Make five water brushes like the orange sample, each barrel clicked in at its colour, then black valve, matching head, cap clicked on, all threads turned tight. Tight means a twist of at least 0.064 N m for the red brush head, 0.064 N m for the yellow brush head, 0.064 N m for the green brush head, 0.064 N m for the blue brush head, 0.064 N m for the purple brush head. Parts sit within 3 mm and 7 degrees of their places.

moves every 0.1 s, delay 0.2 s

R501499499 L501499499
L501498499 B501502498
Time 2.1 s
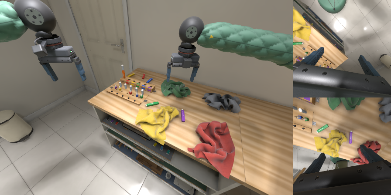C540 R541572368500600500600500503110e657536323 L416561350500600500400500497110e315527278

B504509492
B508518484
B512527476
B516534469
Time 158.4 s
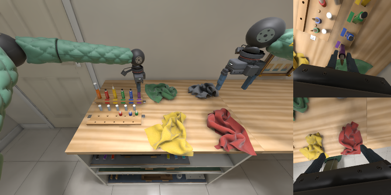C540 R594572349500600500600500503110e687546270 L485608396500600500469500595027e372528344

L499498499500447500500
L499497499500445500500e507492502
L499499499500447500500
L499498499501447500500e507494502
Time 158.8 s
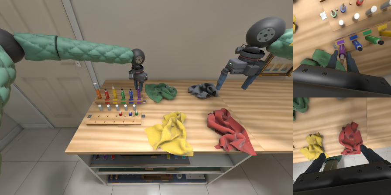C540 R594572349500600500600500503110e687546270 L485608396500600500411500546027e373524344

L499499499501446500500e507491501
L499498499500447499500
L499498499500447499500e508493502
L499499499500446500500
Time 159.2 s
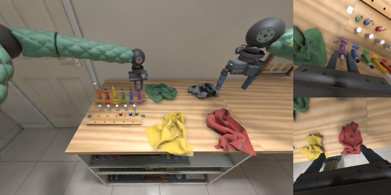C540 R594572349500600500600500503110e687546270 L485608396500600500405500470027e374520343

L499498499500447500500e510490502
L499499499500446500500
L499498499500446500500e510489501
L499499498500457500500
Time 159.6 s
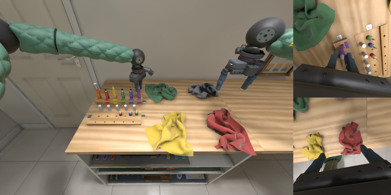C540 R594572349500600500600500503110e687546270 L485608396500600500453500412027e376515342

L499498499500478500500
hold
hold
L499499499501500500497
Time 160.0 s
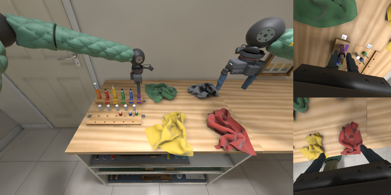C540 R594572349500600500600500503110e687546270 L485607396500600500509500400027e378511342

hold
L499498499500500500497
hold
L499499499500500499497
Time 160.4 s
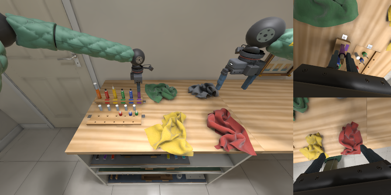C540 R594572349500600500600500503110e687546270 L485608396500600500510500400024e378511342

hold
L499499498500500500497
hold
L500499499500513500500
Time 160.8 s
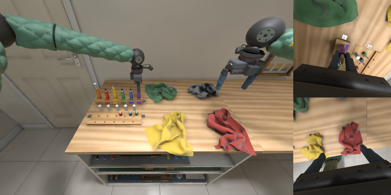C540 R594572349500600500600500503110e687546270 L485607396500600500510500400020e377511342

L500499499500535500500e501514506
L499499499500551500500e500516506
L499499499500557500500
L499499499500557500500e498517505
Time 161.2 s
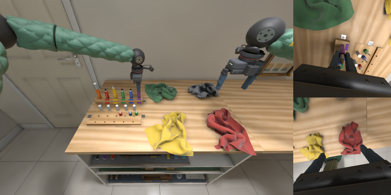C540 R594572349500600500600500503110e687546270 L485607396500600500488500401020e377512342

L499499499500558499500
L499499499500557500500e501517506
L499499499500558500500
L500499499500558500500e501514505
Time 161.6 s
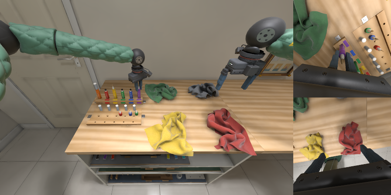C540 R594572349500600500600500503110e687546270 L485608396500600500418500442020e375518343

L499499499500558500500
L499499499500557500500e501513504
L499499499500556500500
L499499499500558500500e501513504
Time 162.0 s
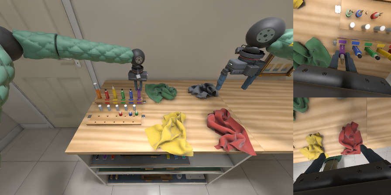C540 R594572349500600500600500503110e687546270 L485608396500600500403500523020e373523344

L499499499500557500500
L500499499500557500500e502511504
L500499499500557500500
L500499499500558500500e503510504
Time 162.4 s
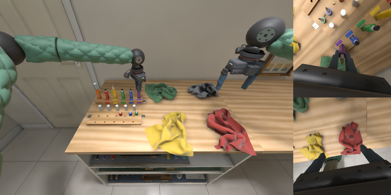C540 R594572349500600500600500503110e687546270 L485608396500600500451500587020e372528344

L499499499500558499500
L499499499500557500500e503511504
L499499499500557500500
L500499499500558500500e504509504
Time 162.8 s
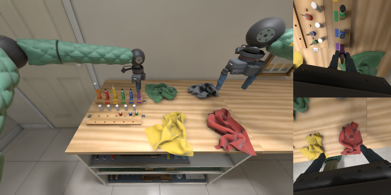C540 R594572349500600500600500503110e687546270 L485608396500600500532500595020e371531344

L499499499500557499500
L499499499500557499500e502510503
L499499499500558500500
L499499499501557500500e503508503
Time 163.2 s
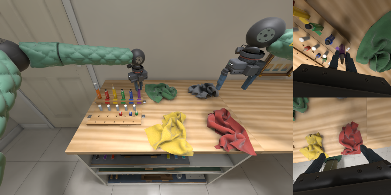C540 R594572349500600500600500503110e687546270 L485608396500600500591500541020e371534345

L499499499501558500500
L499499499500559500500e503509503
L499499499500558500500
L500499499500545500500e503507503
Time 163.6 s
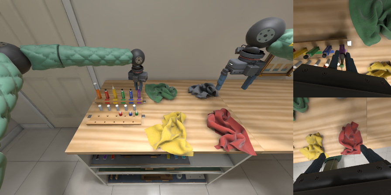C540 R594572349500600500600500503110e687546270 L485608396500600500591500459021e370537345

L499499498500524500500
hold
hold
hold
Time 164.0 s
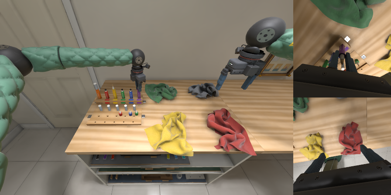C540 R594572349500600500600500503110e687546270 L485608396500600500551500414021e370539345

L499499499500500500510
L499499499500500500509
hold
hold
L499499499500488499500
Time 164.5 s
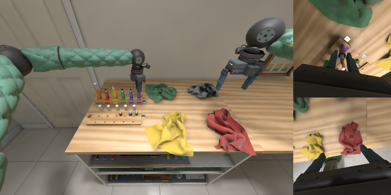C540 R594572349500600500600500503110e687546270 L485608396500600500550501413030e370539345

L499499499500468499500e504499502
L499498499500453500500
L500498499500449500500e506497503
L500499499500447500500
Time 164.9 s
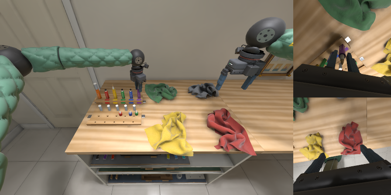C540 R594572349500600500600500503110e687546270 L485608396500600500567500426030e370538345

L499498499500448500500e504497502
L499498499500449500500
L499498499500448500500e505496502
L499499498500448500500
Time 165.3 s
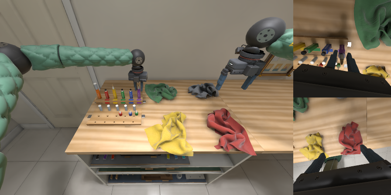C540 R594572349500600500600500503110e687546270 L485608396500600500600500492030e370536345

L499498499500447500500e505496502
L499499499500449500500
L499499499500448500500e506497503
L499499499500448500500e507495503
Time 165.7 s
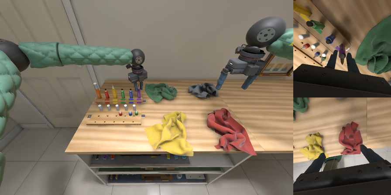C540 R594572349500600500600500503110e687546270 L485608396500600500578500563030e371533345

L499498499500447500500
L499492499500459500500
L499482499500478500500e504490500
L499470498500493500500
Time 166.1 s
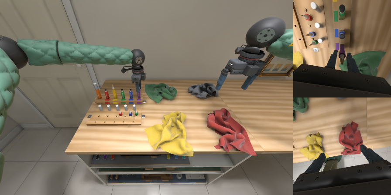C540 R594572349500600500600500503110e687546270 L485608396500600500514500599030e371531344

L499461497500495500500
L498464493500491500500
L495473489500486500500
L492486482500483500500e493490493
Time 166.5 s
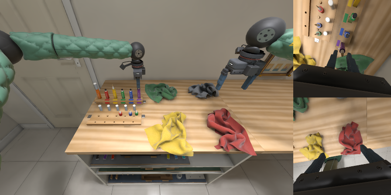C540 R594572349500600500600500503110e687546270 L485597396500600500491500600030e371525343

L489496476500482499500e491493492
L488506470500482500500
L487513467500481500500
L487519467500482500500
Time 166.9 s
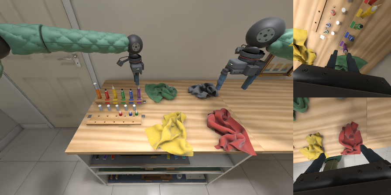C540 R594572349500600500600500503110e687546270 L482591389500600500469500595030e367519339

L486525465500482500500
L487528467500482500500e487510494
L488530470500481499500e489510495
L490530475499482500500
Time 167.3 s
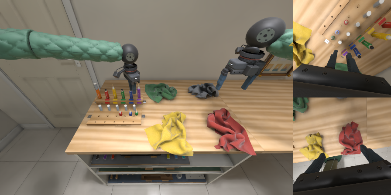C540 R594572349500600500600500503110e687546270 L477599376500600500445499583030e360521334

L492529480499482500500
L495524487500485500500
L497518493500490500500
L498511497500494500500
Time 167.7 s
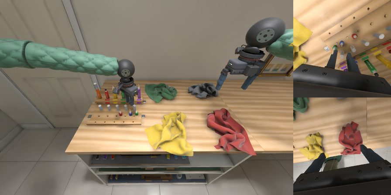C540 R594572350500600500600500503110e688546271 L473612366500600500424500565030e355526333

L499504499
hold
hold
hold
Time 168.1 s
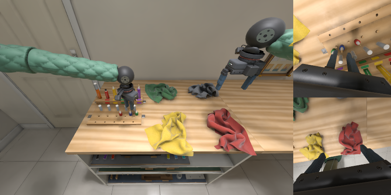C540 R594572349500600500600500503110e688546270 L472618364500600500418500557030e355528333

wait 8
L500509499
L500518499e506510507
L499522499e506511507
L499519500e504511506
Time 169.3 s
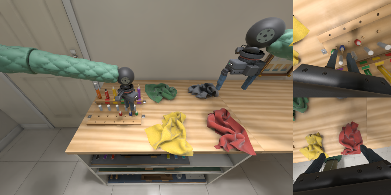C540 R594572350500600500600500503110e687546271 L473620364500600500418500557030e355529333

L499515499e505511506
L499512499
L499510499
L499510499
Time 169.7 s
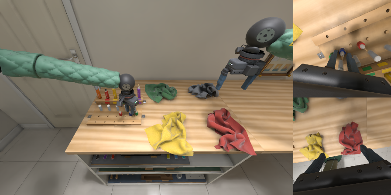C540 R594572349500600500600500503110e687546270 L473628364500600500418500557030e356533335

L499506499
hold
hold
L499500499500500500471
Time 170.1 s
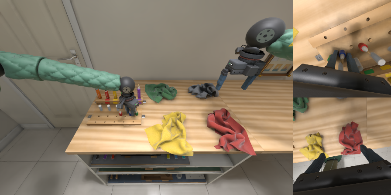C540 R594572350500600500600500503110e688546270 L473632364500600500418500557029e357535336

hold
hold
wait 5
L499493499500498500500
L499485500500495500500
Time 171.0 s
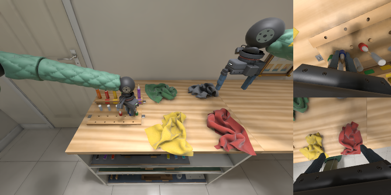C540 R594572350500600500600500503110e687546271 L473631364500600500418500557020e356535336

L499480502500489500500
L499479503500484500500e501490499
L499478507500481500500e504489500
L499477510500481500500e503489500
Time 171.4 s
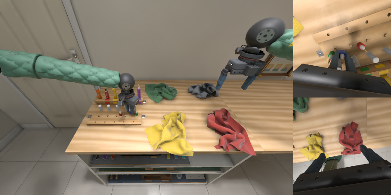C540 R594572349500600500600500503110e688546270 L473626365500600500412500547020e356533335

L499475513500480500500
L498474515500480500500
L498474517500481500500
L498473518500481500500
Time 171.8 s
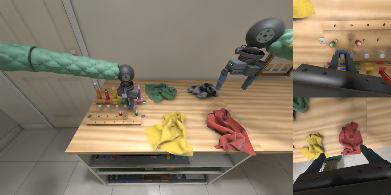C540 R594573349500600500600500503110e687546270 L472616370500600500402500521020e356528334

L498473519501481500500e507488501
L498475519501481500500e509487502
L499476520500481500500
L499477520500480500500
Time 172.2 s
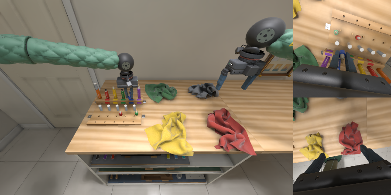C540 R594572349500600500600500503110e688546270 L472606378500600500400500492020e357522333

L498479520500480500500
L498481519501481500500
L498483518501481500500e510492504
L498486516500480500500e510493505
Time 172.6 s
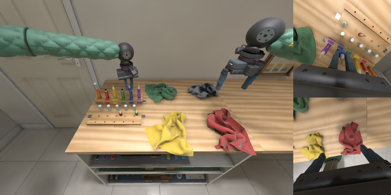C540 R594572349500600500600500503110e687546270 L472597387500600500407500464020e359518333

L498490514500481500500e510497506
L499493513500481500500e509498506
L499498510501481500500e509499506
L499501507501481500500e507500505
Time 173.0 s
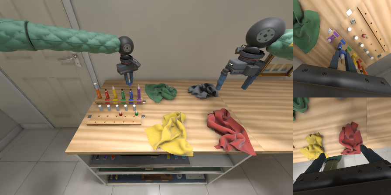C540 R594572349500600500600500503110e687546270 L471592394500600500420500440020e362514333

L498504503500485500500e506502505
L499504500500490499500e506503505
L499502499500494499500
hold
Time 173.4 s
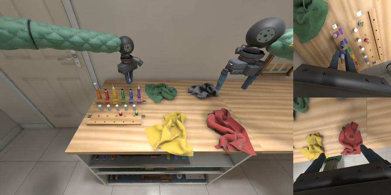C540 R594572349500600500600500503110e687546270 L471593396500600500437500422020e363513334

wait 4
L499499499
hold
hold
L499509499
L499519499
L499522499500500501500
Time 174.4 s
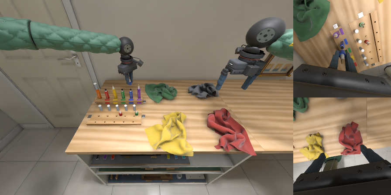C540 R594572349500600500600500503110e687546270 L471594397500600500440500420020e363513334

L499518499
L499513499
L499510499
L499507499
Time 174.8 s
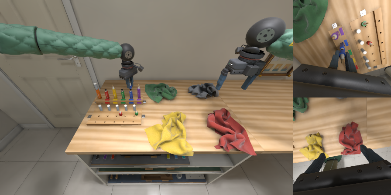C540 R594572349500600500600500503110e687546270 L471602396499600500440499420020e364517336

L500507498e505505505
Le504503504
L499501499
hold
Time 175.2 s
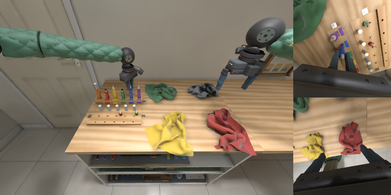C540 R594572349500600500600500503110e688546270 L471606397500600500440500420020e364519337

hold
L499501499500521499507
L499501499500543499500e501511504
L499501499500553500500
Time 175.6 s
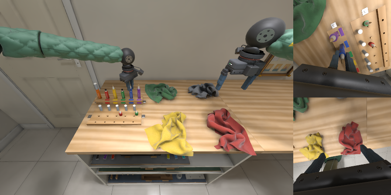C540 R594572349500600500600500503110e687546270 L471607397499600500438500422020e364519337

L500500499500554500500
L500500499500553500500e501514505
L499500499500553499500
L499500499500554499500e501512504
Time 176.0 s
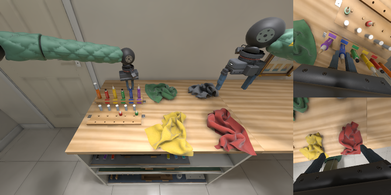C540 R594572349500600500600500503110e687546270 L471606397499600500401499485020e363523337

L499500499500554500500
L500500499500554500500e503511505
L499500499500553500500
L499500499500554500500e502510504
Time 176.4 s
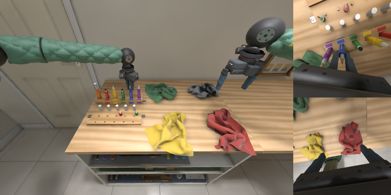C540 R594572349500600500600500503110e687546270 L471607397500600500419500559020e362526337

L499500499500554500500
L499500499500554500500e502510504
L499500499500554499500
L499500499500554500500e503509504
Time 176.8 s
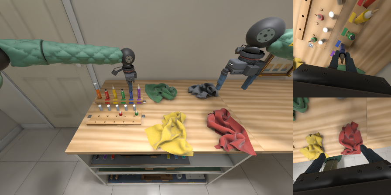C540 R594572349500600500600500503110e687546270 L471607396500600500482500598020e361529338

L499500499500553500500
L499500499500554500500e502508503
L499500499500554499500
L499500499501554499500e502508503
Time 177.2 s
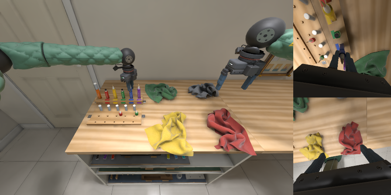C540 R594572349500600500600500503110e687546270 L471607396500600500556501583020e361532338

L499500499501553500500
L499499499500553500500e502507503
L499499499500553500500
L499499500500554499500e502509503
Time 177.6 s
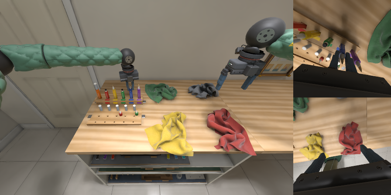C540 R594572349500600500600500503110e688546270 L471607396499600500598501519020e360535338

L499499500500552499500
L498499500500552500500e502508503
L499499499500550500500
L499499499500533500500
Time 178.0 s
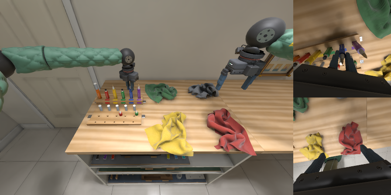C540 R594572349500600500600500503110e688546270 L471607396500600500584500446020e360537338

hold
hold
hold
hold
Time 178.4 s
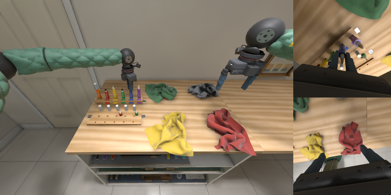C540 R594573349500600500600500503110e688546270 L471607396500600499557500418020e359539338

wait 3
L499500499501500500510
L499500499501500500507
hold
L499498499
L499498499500488499500e504497502
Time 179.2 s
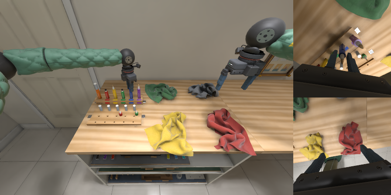C540 R594573349500600500600500503110e688546270 L471607396499600500557500418030e359539338

L499498499500466499500
L499498499500450500500
L499498499500444500500e504499503
L499499499500442500500e505495503
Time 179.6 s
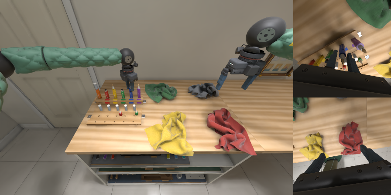C540 R594572349500600500600500503110e687546270 L471607396500600500580500440030e359538338

L499499499500443500500
L499499499500443500500e505498503
L499498499500443500500
L499498499500443500500e506495503
